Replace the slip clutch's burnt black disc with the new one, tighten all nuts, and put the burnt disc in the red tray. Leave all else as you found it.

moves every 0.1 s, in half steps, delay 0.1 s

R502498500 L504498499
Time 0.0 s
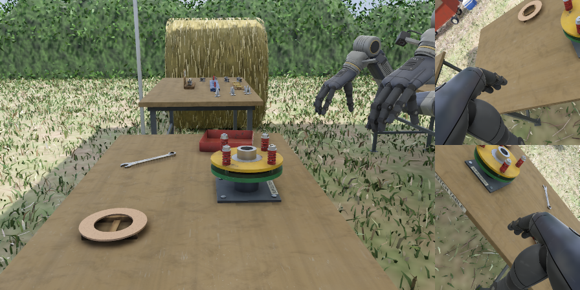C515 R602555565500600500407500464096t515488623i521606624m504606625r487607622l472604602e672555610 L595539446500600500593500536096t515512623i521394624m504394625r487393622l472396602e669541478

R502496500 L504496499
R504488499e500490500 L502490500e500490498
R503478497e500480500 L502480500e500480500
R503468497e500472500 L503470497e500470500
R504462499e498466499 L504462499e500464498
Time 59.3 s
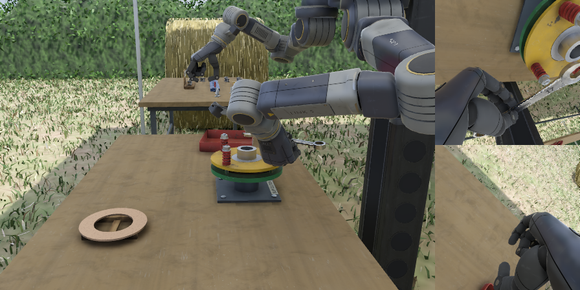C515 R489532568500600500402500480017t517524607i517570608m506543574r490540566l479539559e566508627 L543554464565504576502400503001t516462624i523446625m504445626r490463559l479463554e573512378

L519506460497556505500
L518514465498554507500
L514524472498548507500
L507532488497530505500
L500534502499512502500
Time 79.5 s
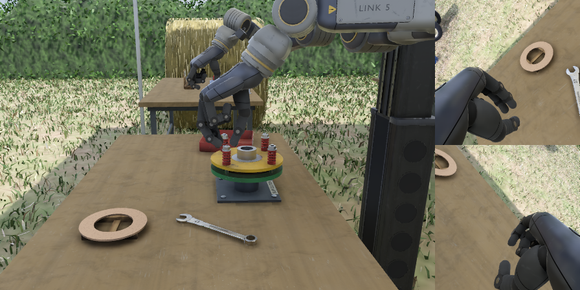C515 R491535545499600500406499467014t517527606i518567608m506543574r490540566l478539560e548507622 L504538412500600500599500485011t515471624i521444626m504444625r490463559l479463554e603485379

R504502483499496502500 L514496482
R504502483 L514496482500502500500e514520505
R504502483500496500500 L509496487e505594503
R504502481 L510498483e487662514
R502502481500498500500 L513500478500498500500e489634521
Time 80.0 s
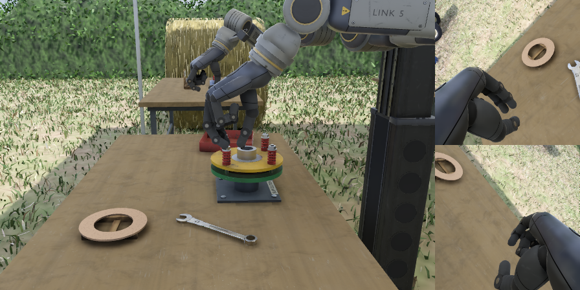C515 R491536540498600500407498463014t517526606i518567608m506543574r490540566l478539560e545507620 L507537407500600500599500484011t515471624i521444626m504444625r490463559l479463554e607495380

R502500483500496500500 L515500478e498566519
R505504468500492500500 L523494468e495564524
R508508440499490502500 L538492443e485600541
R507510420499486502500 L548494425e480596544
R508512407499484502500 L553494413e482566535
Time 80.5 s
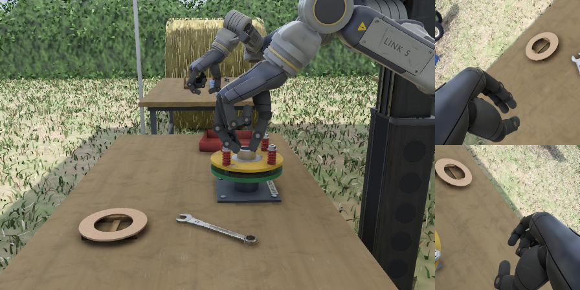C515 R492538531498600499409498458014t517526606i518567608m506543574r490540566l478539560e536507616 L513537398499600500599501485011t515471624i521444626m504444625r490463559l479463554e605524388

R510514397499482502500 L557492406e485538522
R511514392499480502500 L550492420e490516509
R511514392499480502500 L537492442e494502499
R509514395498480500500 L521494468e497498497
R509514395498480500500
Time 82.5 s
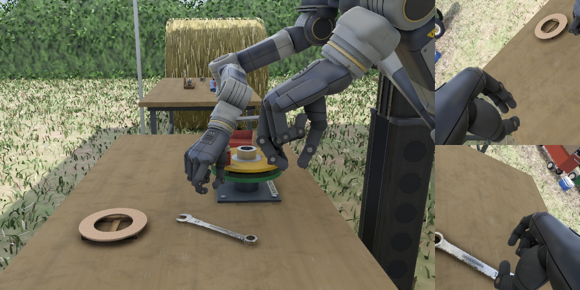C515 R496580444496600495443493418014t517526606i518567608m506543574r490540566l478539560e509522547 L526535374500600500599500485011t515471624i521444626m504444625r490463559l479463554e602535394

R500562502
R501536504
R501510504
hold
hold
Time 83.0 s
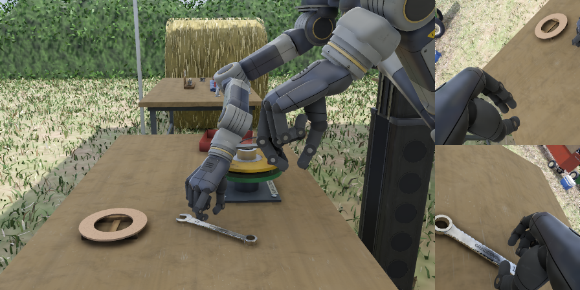C515 R496594444496600494443493418014t517526606i518567608m506543574r490540566l478539560e513528546 L526535374500600500599500485011t515471624i521444626m504444625r490463559l479463554e602535394

R502498501
hold
hold
L501498504
hold
L503498503
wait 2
Re490484494
Re481464488
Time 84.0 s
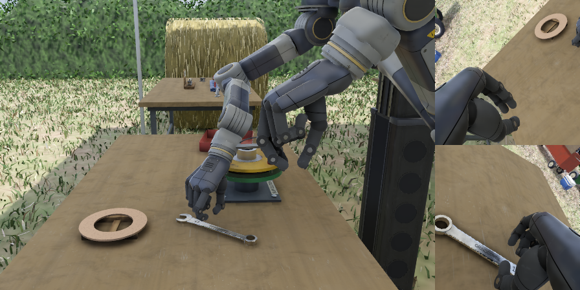C515 R497594444496600494443493418014t517526606i518567608m506543574r490540566l478539560e513528546 L526535375500600500599500485011t515471624i521444626m504444625r490463559l479463554e602535394

Re477450483
Re478446479
Re480444476
Re484446475
Re491460480
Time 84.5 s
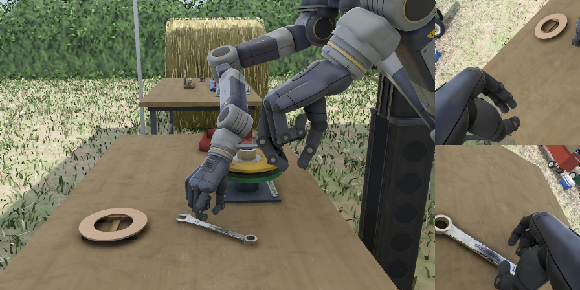C515 R496594444496600494443493418014t517526606i518567608m506543574r490540566l478539560e507516542 L526535374500600500599500485011t515471624i521444626m504444625r490463559l479463554e602535394

hold
hold
R503514503
R503528505
R503530505
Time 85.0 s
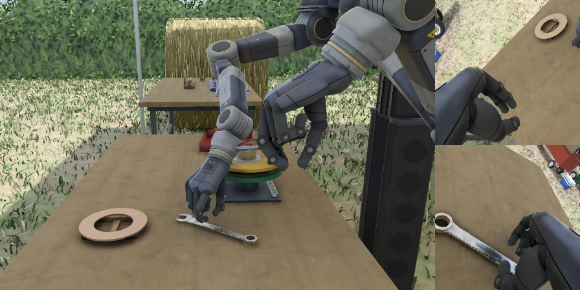C515 R497596445496600495443493418014t517526606i518567608m506543574r490540566l478539560e506511540 L526535375500600500599500485011t515471624i521444626m504444625r490463559l479463554e602535394

R501524504
R503518503
R503514503
hold
hold
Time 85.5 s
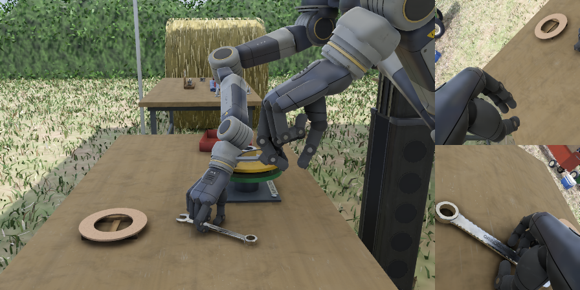C515 R497601445496600494443493418014t517527606i518567608m506543574r490540566l478539560e508516540 L527535375500600500599500485011t515471624i521444626m504444625r490463559l479463554e602535394

hold
Rt501503501i500496500 L500498502
Rt500504501i500495500
Ri500495500
Rt501503500i501495500
Ri500501500
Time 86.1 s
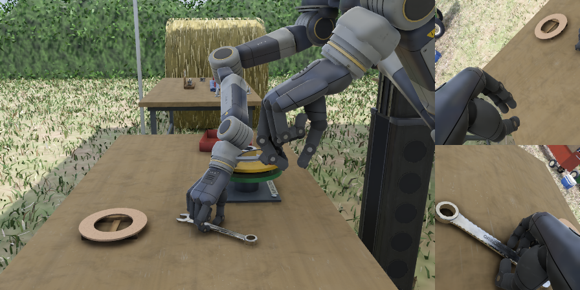C515 R497601445496600494443493418008t517530606i518563608m506543574r490540566l478539560e508516540 L526535375500600500599500485011t515471624i521444626m504444625r490463559l479463554e602535394

Rt501502501i500502500
R502502501t500499500i500498499
Rt500501499i501494498m500500498r500500498l501500498
Rt500504498i501491497m500500497r500500497l501500497
Rm500500497r500500497
Rt501506499i501493498m500500497r500500497l501500497
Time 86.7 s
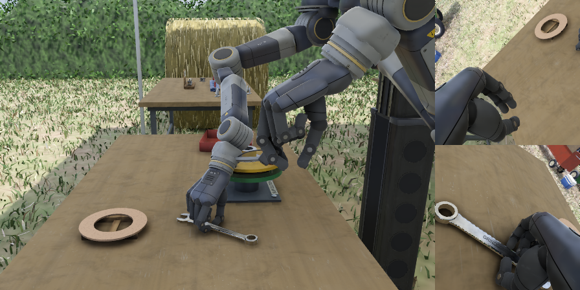C515 R497602445496600494443493418005t517532605i518560607m506543572r490540564l479539558e508516540 L526535375500600500599500485011t515471624i521444626m504444625r490463559l479463554e602535394

R502494501m500500497r500500497
R502486501t501505498i501493497m500500497r500500497l500500498
R500480502m500500497r500500497l500500498
R500478502t500502498i501496498m500500497l500501498e494482499
R502478501e493480498
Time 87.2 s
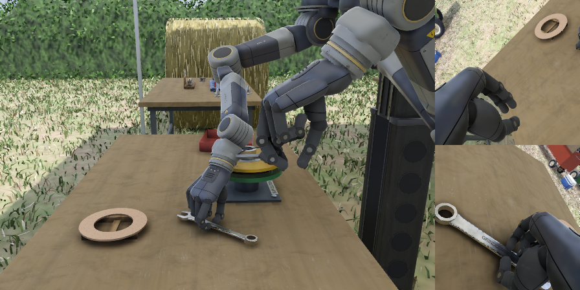C515 R497599445496600494443493418004t518532606i518560608m506543567r490540560l479539554e508515540 L526535374500600500599500485011t515471624i521444626m504444625r490463559l479463554e602535394

R502480501m500501500r500502500l500501500
R501488504
hold
hold
R502498501
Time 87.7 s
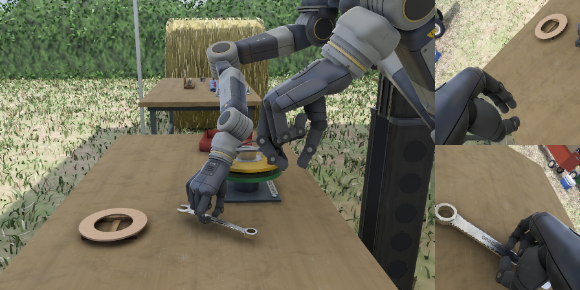C515 R497596445496600494443493418005t518532606i518560608m506544566r490542559l479540554e506512541 L526535375500600500599500485011t515471624i521444626m504444625r490463559l479463554e602535394

R502492501
R502470501
R500442502t500504498i501494497m500500499r499500499l500500499
R502418501e485446508
R502404501t500506497i501492496m500500498r500501498l500501499e485434508
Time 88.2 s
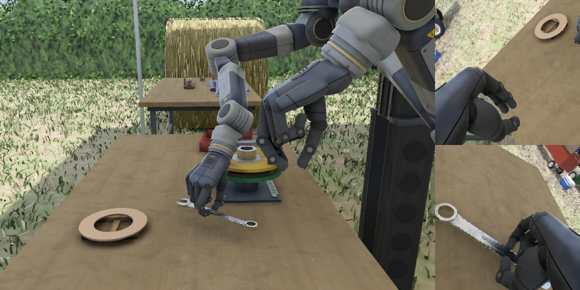C515 R497590445496600494443493418005t518532606i518560608m506544566r490542559l479541554e505509542 L526535374500600500599500485011t515471624i521444626m504444625r490463559l479463554e602535394

R502396501t500504498i501494498m500500499r500501499e488432509
R502396501m500500501r500500501l500500501e492432508
R502396501e494436510
R502400501e498438511
R503416503
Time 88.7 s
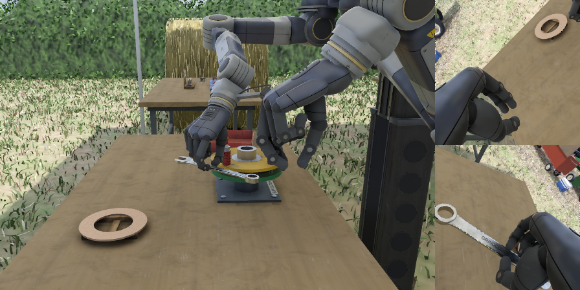C515 R497562445496600494443493418005t518532607i518559609m506544566r490542559l478541553e502490545 L526535375500600500599500485011t515471624i521444626m504444625r490463559l479463554e602535394

R502438501t500506497i501493496r500500499
R502466501
Rt500507496i501492495m500500498r500501498l501500498
Rt500505497i501493496
Rt500504498i501495497m500500499r500501500l501500500
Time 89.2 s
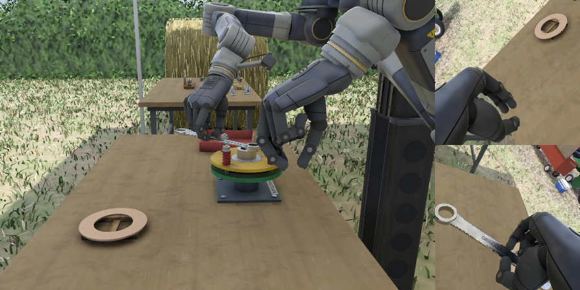C515 R497548445496600494443493418005t518532607i518559609m506544565r490542558l478541553e502483546 L526535375500600500599500485011t515471624i521444626m504444625r490463559l479463554e602535394

Rm500500502r500499501 B500499500
B496495495
B488486487
Rm500500502r500500501l500500501 B479476479
B472468472
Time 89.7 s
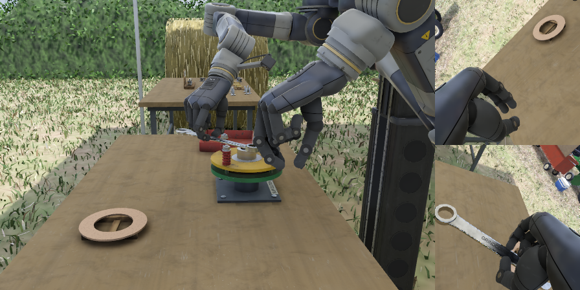C515 R497549448496600495442494419005t518532607i518559609m506544566r490542558l479541553e505483551 L525536377500600501599500483011t515471624i521444626m504444625r490463559l479463554e602535397

B466462465
B461457460
R500498500 B459455458
B459455458
B460456459
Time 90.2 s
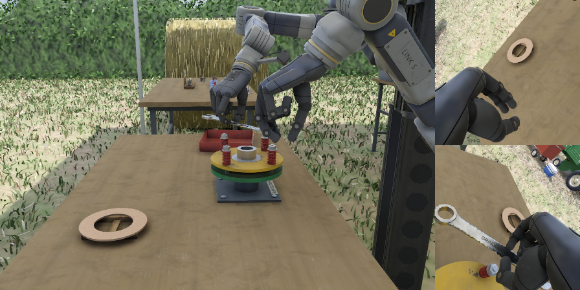C515 R511548486495600495431493428005t518532607i518559609m506544568r490542559l478541554e532483585 L530535411500600500595500470011t515471624i521444626m504444625r490463559l479463554e607535418

B464460462
B469465468
B476472475
B483481482
B492491491
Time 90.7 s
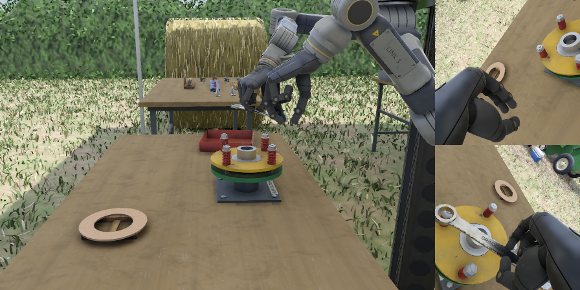C515 R529548518494600495422493438005t518532607i518559609m506544568r490542559l478541554e563483613 L537534442500600500590500457011t515471624i521444626m504444625r490463559l479463554e614535439

hold
hold
hold
hold
hold
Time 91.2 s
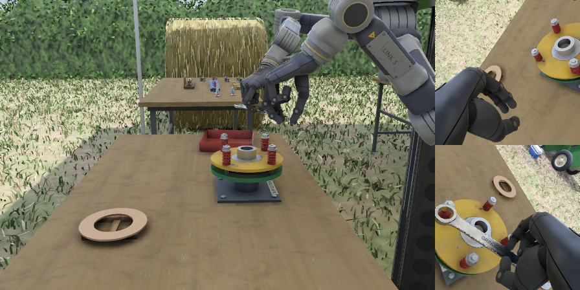C515 R529549520495600496421494439005t518532607i518559609m506544568r490542559l478541554e566483616 L537536444500600500590500456011t515471624i521444626m504444625r490463559l479463554e615535441

L507496504t500502500i500493500m500493499
hold
R500500498 Li500493500m500492500
Li500495500m500495501
hold
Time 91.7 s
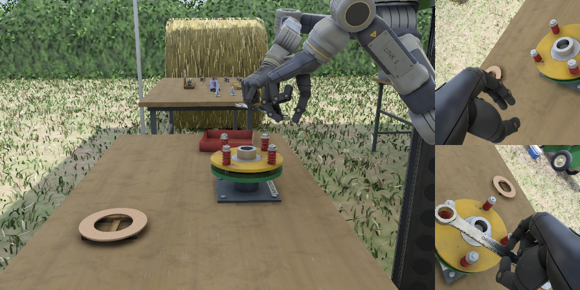C515 R530548521495600496421493439005t518532607i518559609m506544568r490542559l478541554e566483616 L537535445500600500590500456020t515472624i521438626m504437624r490463559l479463554e615535441

hold
hold
hold
hold
hold
hold
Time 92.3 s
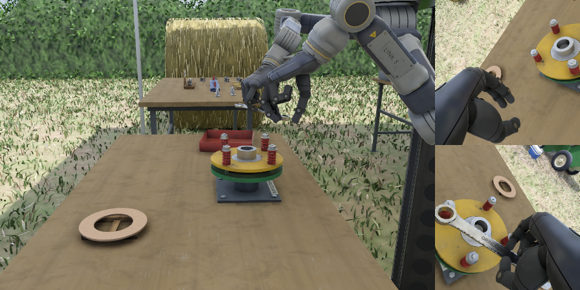C515 R530548521495600496421493439005t518532607i518559609m506544568r490542559l478541554e566483616 L537535445500600500590500456023t515473624i521434626m504434625r490463559l479463554e615535441

L502498501
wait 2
R507498529500480500500 L506500534494520491500
R512500557500458500500 L513502569489542482500
R514500573500448500500t499504497i501495498r500500501 L516502599482556478500
R514500575500446500500 L519504613478564477500e445462476
R514500573500444500500 L522506616474568479500e448432465
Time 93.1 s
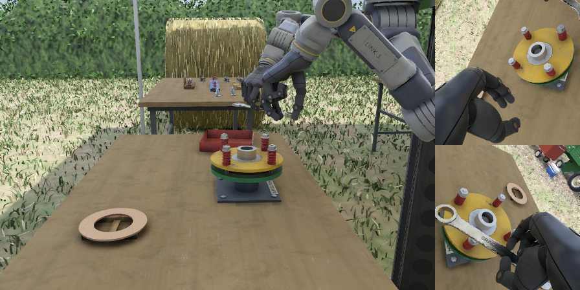C515 R532549531496600495439494421005t518532607i518559609m506544568r490542560l478541554e570484629 L540536458510599491574486434023t515473624i521434626m504434625r490463559l479463554e609531438

R515498570500444500500 L524506616471568482500e442394456
R517498570500444500500t500505497i501494497m500500499r500500499 L526506615470568485500e423372463
R515500570500442500500 L528508617469568489500e393368491
R516500572500442500500t500506496i501492496m500500498r500500498l500500499 L529510619468568493500e364398527
R516500572500444500500 L529510619468568497500e349412564
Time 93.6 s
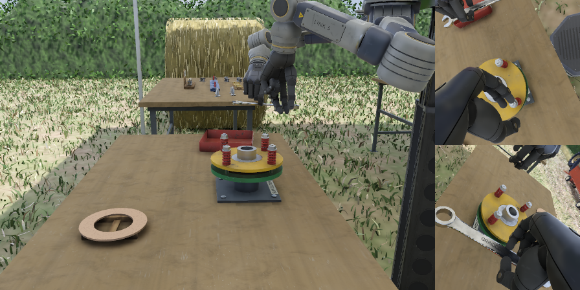C515 R536549550499600493488493401005t517532607i518560609m506544567r490542560l478541554e578497645 L546538488508589455516454413023t515473624i521434626m504434625r490463559l479463554e588503431

R514500573502444500500t501507496m500500497r500501498l500501498 L530508616468568504500e348418593
R516502572502444500500 L532508614469568508500e352436629
R518502572502444500500 L533508611470568511500e370442657
R516500572502444500500t500507496i502491495m500501499r499501498l500500499 L533508611473568517500e398434683
R516500572502442500500 L535510611474568521500e427450697
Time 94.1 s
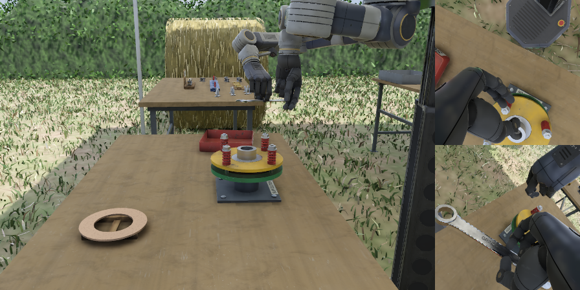C515 R539549570502600493539492408004t518533607i518560609m506544564r490543557l478542552e581502647 L552540519467569436468428439023t515473624i521434626m504434625r490463559l479463554e548482461

R516504572502442500500 L535510609477568522500e456478698
R515518570504444499500 L534510605479568526500e484492687
R514536567504446501500 L531510604484570529500e512494674
R513566552504456501500 L531510602489570530500e536476658
R509588535502470500500 L530510600491570531500e550468638
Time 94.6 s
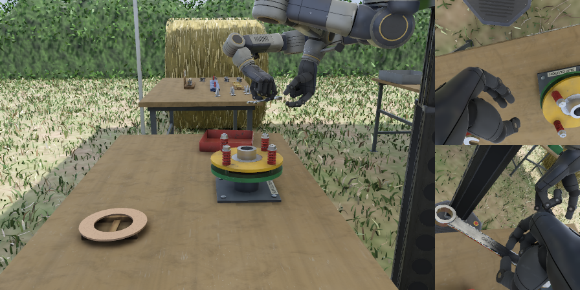C515 R543554589505600495580493441005t517533607i518560609m506545563r489543556l478542551e580501646 L558542549418543462461410482023t515473624i521434626m504434625r490463559l479463554e539474515

R504586517502484500500 L528510598495570532500e555486616
R503568505 L526512597500570533500e552502594
R501538498 L523520595506568532500
L520532590507564529500e535530557
L510562567507548521500
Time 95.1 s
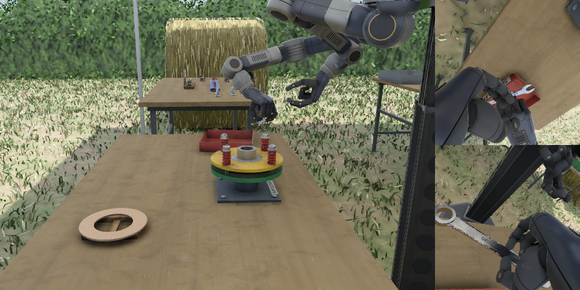C515 R544573594506600496588493453005t517533607i518560609m506545563r489543556l478542551e579509642 L565544580403512523488401503023t515473624i521434626m504434625r490463559l479463554e554471546

L500592543507530513500
L487604524503516505500e501580514
Re497500497 L477598514e480594484
L463570515e466576463
L457538517e470542462
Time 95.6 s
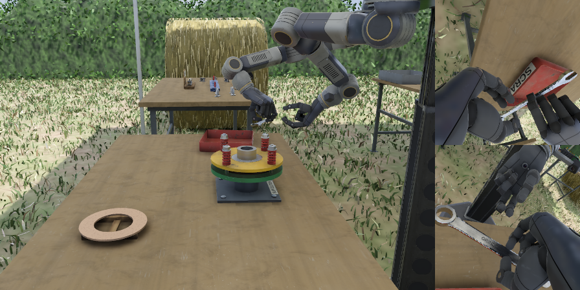C515 R544573595506600496588493453005t517533607i518560609m506545563r489543556l478542551e579509642 L563567594412499547501400500023t515473624i521434626m504434625r490463559l479463554e557491553

L471514509e479518472
Le491504488
R504498499 L501500498
hold
hold
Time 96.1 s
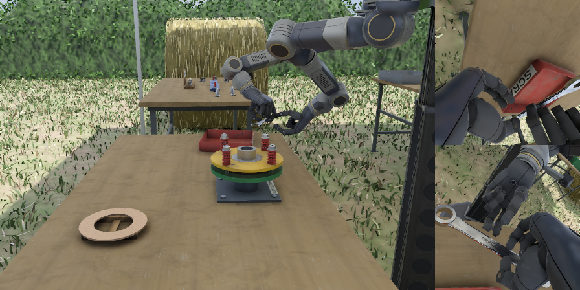C515 R544573594506600496588493453005t517533607i518560609m506545563r489543556l478542551e579509642 L557572596412500547500400500023t515473624i521434626m504434625r490463559l479463554e553497548

hold
R499498496
R499498494 L501500494
hold
hold
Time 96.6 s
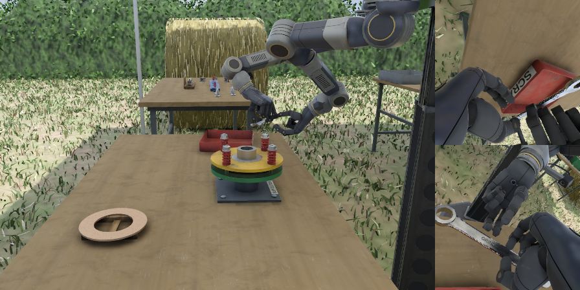C515 R544573594506600496588493453005t517533607i518560609m506545563r489543556l478542551e579509642 L557572596412500547500400501023t515473624i521434626m504434625r490463559l479463554e552497548

hold
L487498507498498499500
L472498513496498499500
L468498514496498499500
L473498515496498499500e488500484
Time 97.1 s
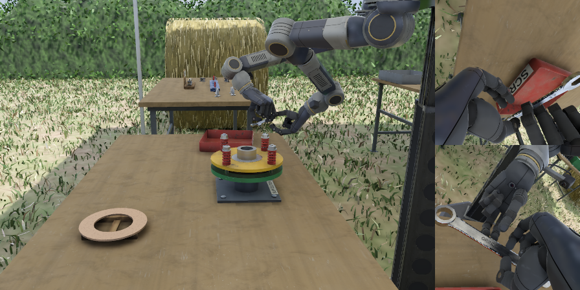C515 R544573594506600496588493453005t517533607i518560609m506545563r489543556l478542551e579509642 L553572598411502546500400503023t515473624i521434626m504434625r490463559l479463554e551496547

L476498512e484510477
R503496497 L481500507e487508481
L490500502e493504489
hold
hold
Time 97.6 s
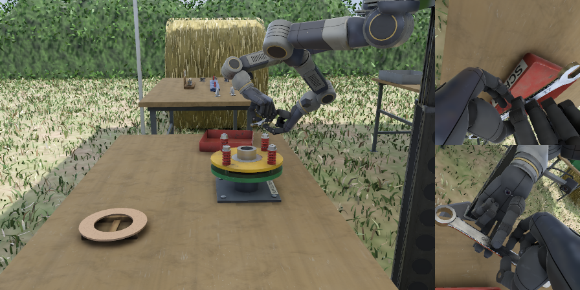C515 R544573594506600496588493453005t517533607i518560609m506545563r489543556l478542551e579509642 L548572600411503545499400504023t515473624i521434626m504434625r490463559l479463554e549498543

L502498500
hold
L502498500
L504498501
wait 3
Lt500489500i500507500m499507501
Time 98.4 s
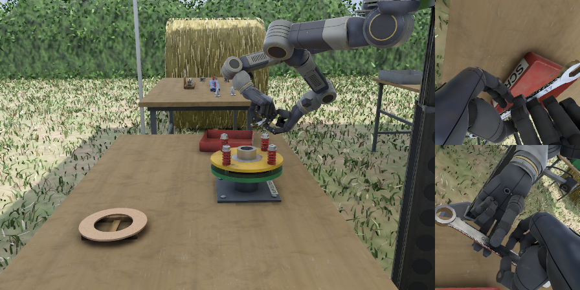C515 R544573594506600496588493453005t517533607i518560609m506545563r489543556l478542551e579509642 L548572601411503546499400504023t515473624i521434626m504434625r490463559l479463554e549498543

hold
Li500507500m500508500
Li500509498m501506499
hold
Lt500498500
